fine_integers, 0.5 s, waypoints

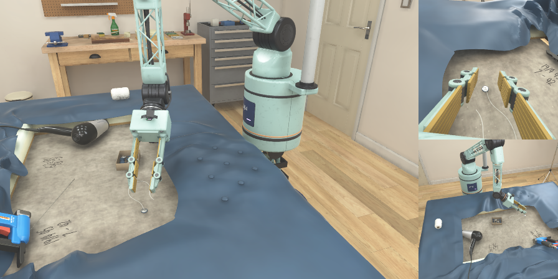R 697 465 837, 30 76 -58, 93 -37 0, 47. Base. Camera 765 1291 1375, -29 -85 -44, -95 32 -1
69656,46460,83662,-19867,-13540,-10305,4727,0,0,0

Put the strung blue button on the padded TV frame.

69677,46396,80900,-19831,-13543,-10288,4726,-18,-30,1
